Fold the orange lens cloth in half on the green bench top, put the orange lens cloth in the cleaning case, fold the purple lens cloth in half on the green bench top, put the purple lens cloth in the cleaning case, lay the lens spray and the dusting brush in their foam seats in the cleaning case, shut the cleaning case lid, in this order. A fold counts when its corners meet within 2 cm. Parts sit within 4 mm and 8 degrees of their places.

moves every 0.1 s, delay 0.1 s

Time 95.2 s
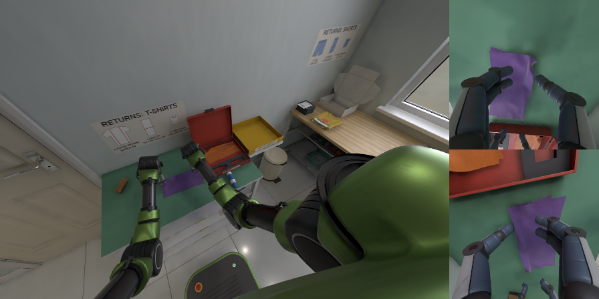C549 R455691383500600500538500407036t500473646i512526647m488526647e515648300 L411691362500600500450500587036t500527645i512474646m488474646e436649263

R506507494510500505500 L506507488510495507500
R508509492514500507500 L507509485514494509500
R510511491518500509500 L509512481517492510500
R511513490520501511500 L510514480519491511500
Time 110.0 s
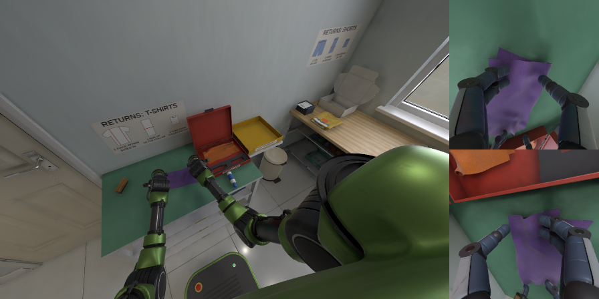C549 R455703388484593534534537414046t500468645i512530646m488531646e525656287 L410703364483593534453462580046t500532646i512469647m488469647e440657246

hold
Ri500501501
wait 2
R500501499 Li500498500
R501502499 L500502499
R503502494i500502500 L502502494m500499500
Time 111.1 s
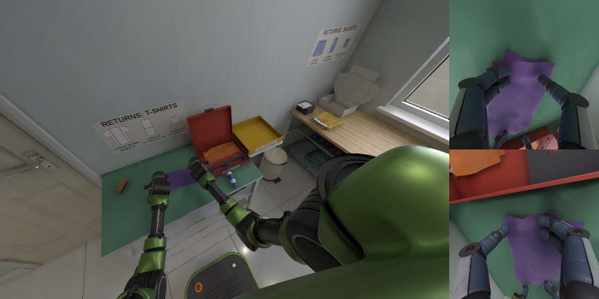C549 R456703384484593534534537414044t500468645i512528646m488529646e527657285 L412703361483592534454462580044t500532646i512471646m488471646e441657243

R514500470m500503501 L513501471m500497500
R514501470i500505501 L513501471i500495501
R514501470i500505501m500503500 L513501471m500498500
R514501470 L513501471
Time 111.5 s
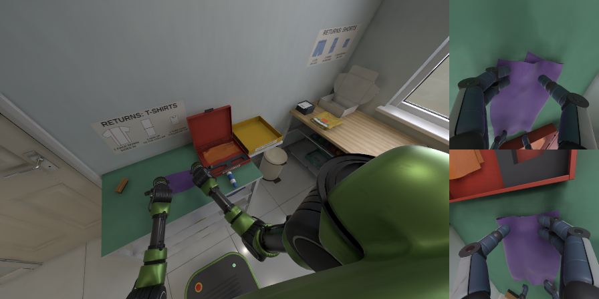C549 R460703376484593534534538414045t500468645i512530646m488530647e532659278 L415703353483592534454462580045t500532646i512471646m488469646e443659235

R514501469i500506501m500504500 L513501470
R514501469 L513501470i500494501m500499501
R514501470m500501500 L513501471
R513501473i500506501 L512501474i500493501
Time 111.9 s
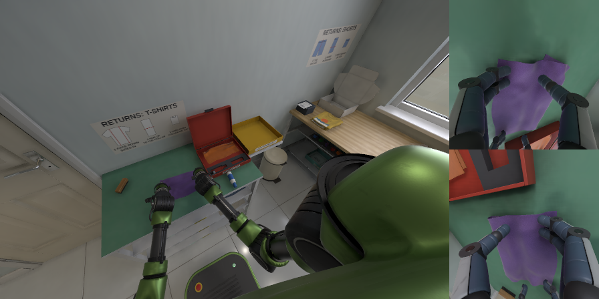C549 R464703366484593534534538414046t500468645i512530646m488531646e539661271 L419703344483592534454462580045t500532646i512471646m488470646e444661226

R511501477m500501501 L510501478
R508500485i500507501 L507501485m500497501
R505499491 L504499492
R502491496 L502492496i500493501m500497500
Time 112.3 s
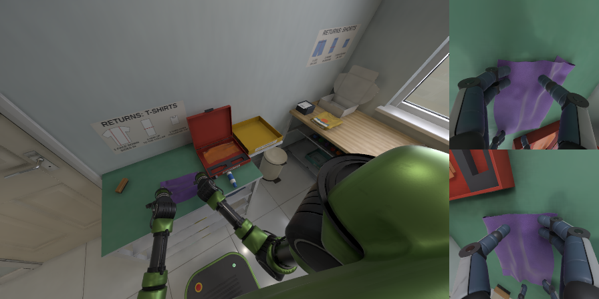C549 R467703360484593534534538414046t500468645i512530647m488531647e544661265 L422703338483592534454462580045t500532646i512470646m488470647e444661219

R500483500498500499500t500504500i500499501m500496500 L499483500498499499500t500496500i500501501m500503500
R493475511492500497500t500503499i500497499m500497499 L494475511492499496500t500497499i500503499m500504499
R486471523486500493500t500506499i500492499m500494499 L489471524485499492500t500494499i500508499m500507499
R480474534480500490500t500503500 L485474535479500489500t500497500m500503500
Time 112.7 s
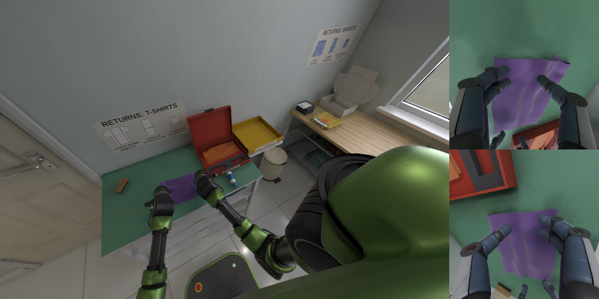C548 R467698361485594530535533412042t500471645i512531647m488529647e543661267 L421698339485594530452466581042t500529645i512469647m488472647e444661221

R477478537477500488500t500503500i500497500 L483478540476501488500t500496500i500503500m500502500
R480483533478500489500t500500501i500498500m500499500 L484483535479501489500t500500501i500502500
R485486525483499491500t500502500i500498500m500498500 L488486527483501491500
R492490514489499495500t500499500i500499500m500500501 L493490515
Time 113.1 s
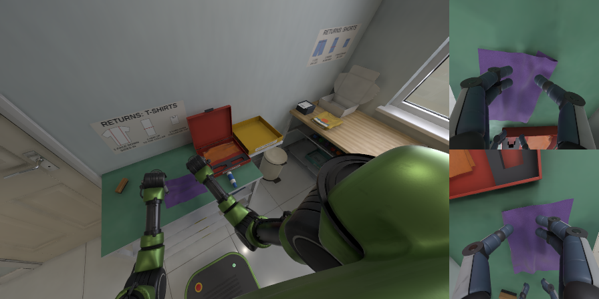C549 R461692371497600507537508407036t500473645i512527646m488526646e526657284 L417693350497600507450492586035t500526645i512474646m488474647e441657244

Rt500499500
Rm500501500
hold
hold
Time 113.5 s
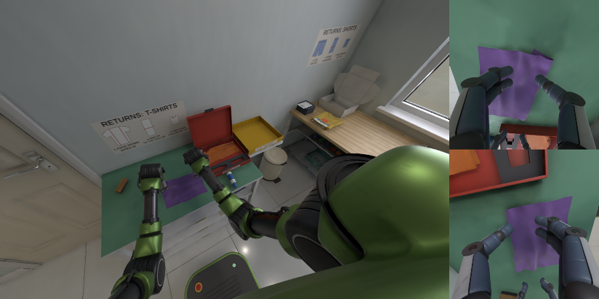C549 R459690374500600500538500407036t500473645i512526646m488526647e520653293 L416691353500600500450500587036t500527646i512474646m488474647e439654254

hold
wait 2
R500499499
hold
hold
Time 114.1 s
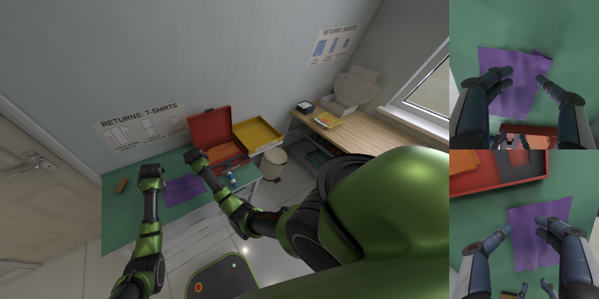C549 R459691374500600500538500407036t500473645i512526646m488526647e520653293 L415691353500600501450499587036t500527646i512474646m488474647e439653254

R498509500t500497500i500503500m500503500 L500508501t500503499i500497500m500497500
R496518501 L498518504
R493530501 L497530506t500503500
R493536501 L496536507
R494536500 L498535505500500500500
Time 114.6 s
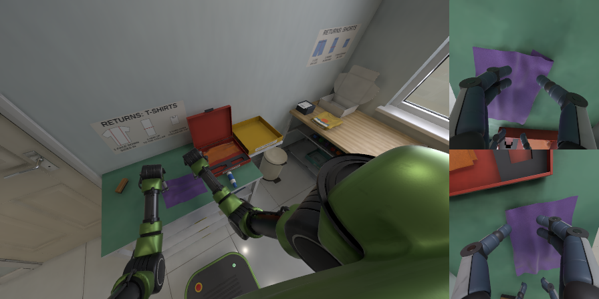C549 R458695374500600500538500407041t500470645i512528646m488529647e520653293 L415695354500600500450500587041t500530645i512472646m488472647e438653254

R497530500 L499529502
R499519499 L500519500
hold
hold
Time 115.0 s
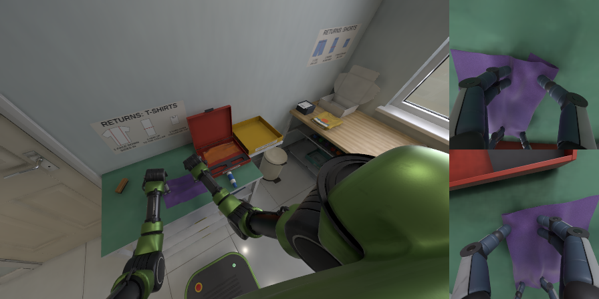C549 R456705375500600500538500407042t500470645i512529646m488529647e520653293 L414705355500600500450500587042t500530646i512471646m488471647e438653254

hold
hold
Ri500501501
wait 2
Rt500503500i500498500m500497500 L501502498t500497500i500503500m500503500
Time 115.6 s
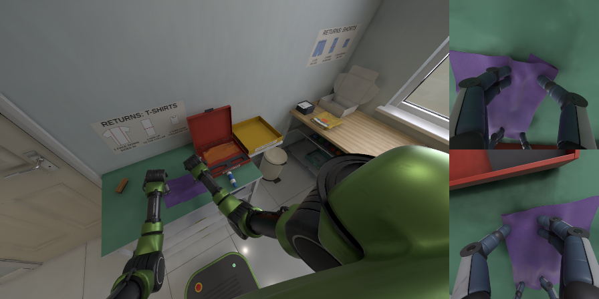C549 R456706375500600500538500407042t500470645i512529646m488529646e519653293 L414706356500600501450499587042t500530645i512471646m488471647e438653255

Lt500496499
Rt500508498i500494499m500494499 Lt500491498i500506499m500506499
Rt500511497i500491498m500491498 Lt500488497i500508498m500508498
L500502499m500508498
R500502500i500492499m500493499 Lt500493499i500507499m500507499
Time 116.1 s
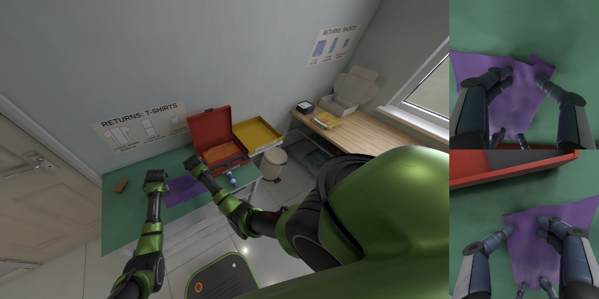C549 R456706375500600500538500407031t500477644i512526646m488525646e519653293 L414706356500600501450499587031t500523644i512475646m488475646e438653255

Rt500504500i500494500m500495500 Lt500495499i500506499m500506499
Lt500498500i500504500m500503500
R501501499t500504500i500494500m500496500 Lt500496500i500505500m500504500
Rt500504499i500494499m500496499
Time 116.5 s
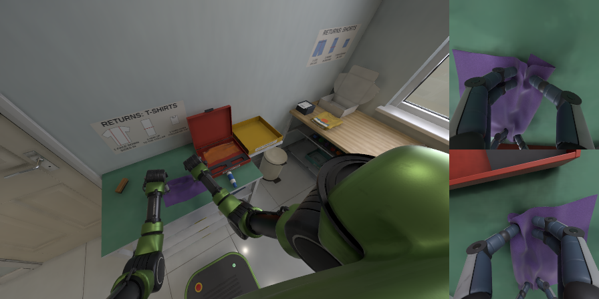C549 R456706375500600500538500407019t500483643i512520645m488519645e519653293 L414706356500600500450500587018t500517643i512481645m488482645e438653255

Rt500504499i500493499m500495499 Lt500495499i500505499m500504499
Rt500504499i500493499 Lt500495499i500506499m500505499
Rm500497500 Li500506499
Rt500503500i500494499m500497500 Lt500497499i500505499
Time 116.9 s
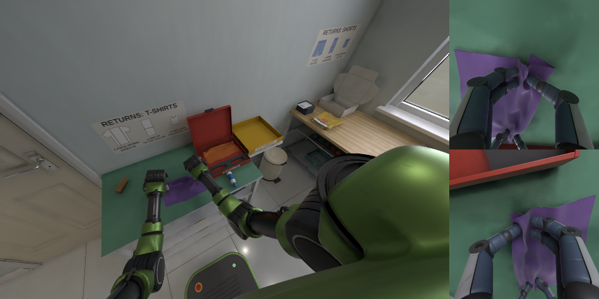C549 R456706375500600500538500407012t500487642i512518645m488515644e519653293 L414706356500600500450500587012t500513642i512483645m488485644e438653255

Ri500494499 Lt500497500i500505499m500503500
Rt500502500i500494499m500498500
Rt500502500i500494499m500498500 Lt500497500m500503500
Rt500503499i500494499 Li500504500m500503500
